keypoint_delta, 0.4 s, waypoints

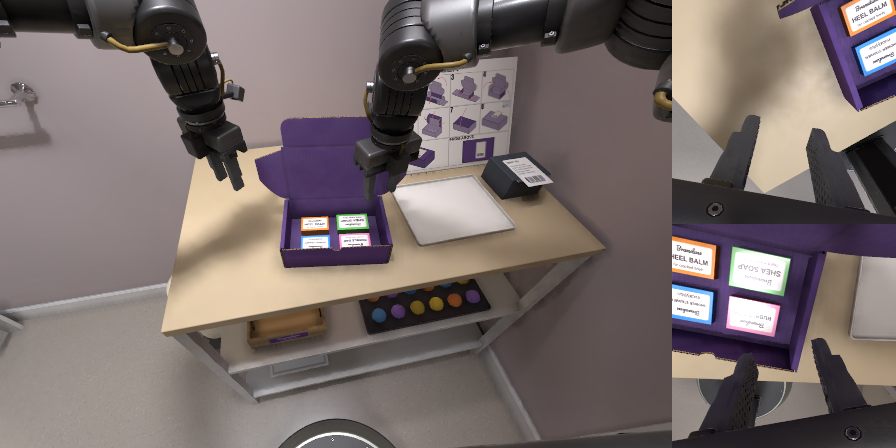R 90 391 437, -1 100 6, 89 -2 46, 45. L -209 360 436, 2 100 2, 81 0 -59, 39. Base. Head -4 49. Camera 1409, 0 75 66, 100 0 0

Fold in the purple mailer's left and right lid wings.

R540453548534498461473501506 L530480538473499480522500509 B500500500
